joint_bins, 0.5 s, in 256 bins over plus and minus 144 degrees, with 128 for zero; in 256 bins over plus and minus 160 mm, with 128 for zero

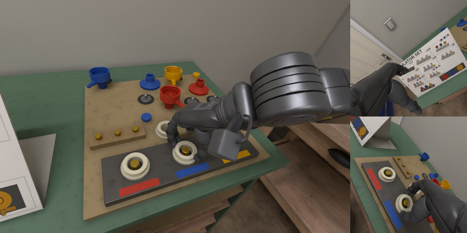R joints 133 65 -91 141 -92 72 -127, 388 -159 52, 0 1 -100, 89 46 0, 43, tips 15 16 124, 24 74 125, 6 74 126, -10 42 56, -22 42 51. L joints 36 123 30 93 122 -99 19, 328 401 333, 0 0 -100, -100 0 0, 96, tips 15 12 123, 21 -106 124, 4 -106 125, -13 -107 122, -28 -104 102. Torso joints 130. Base. Head -22 30. Camera 202 -33 346, 66 -32 -68, -36 -93 9

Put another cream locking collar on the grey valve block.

130 128 128 127 130 129 128 155 128 118 128 128 139 128 128 139 128 128 127 130 128 127 129 128 128 128 128 128 128 128 255 128 128 128 128 128 128 128 128 128 128 128 128 128 128 128 128 128 128 128 128 128
